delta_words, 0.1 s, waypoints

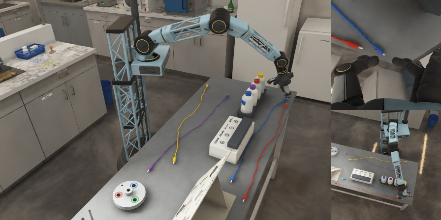R 757 992 1635, 31 95 9, 0 -9 100, 32, tips 0 -29 158, 30 123 159, 0 26 160, -30 122 159. Base. Camera 1039, -3 55 83, 100 6 0

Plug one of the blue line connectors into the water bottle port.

R right 1 up 3 near 9 tipaway 1 ccw 16 tipright 6 open 1t500500500i500502498m500500500r500502498 B500500499
